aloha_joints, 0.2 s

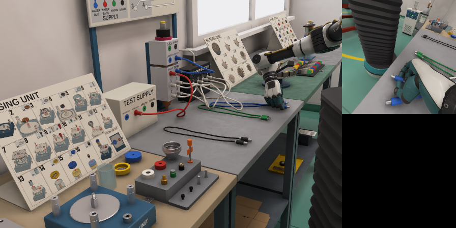R joints -9 69 54 109 -100 -101, 143 -588 -2, -38 14 -91, 34 94 0, 0, tips 17 35 105, 18 58 108, 6 44 66, -10 40 58, -21 40 53. Torso joints 334. Base. Camera 537 960 548, 7 -94 -34, -100 -6 -4
[-0.158, 1.197, 0.948, 1.899, -1.743, -1.766, 0.00, 0.017, 0.035, 0.105, 0.018, 0.058, 0.108, 0.006, 0.044, 0.066, -0.010, 0.040, 0.058, -0.021, 0.040, 0.053, 0.334, 0.000, 0.000, 0.000]

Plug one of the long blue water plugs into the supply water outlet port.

[-0.268, 1.294, 1.012, 2.038, -1.702, -1.753, 0.00, 0.020, 0.056, 0.092, 0.024, 0.036, 0.093, 0.006, 0.044, 0.064, -0.010, 0.040, 0.058, -0.021, 0.041, 0.051, 0.335, 0.000, 0.000, 0.000]
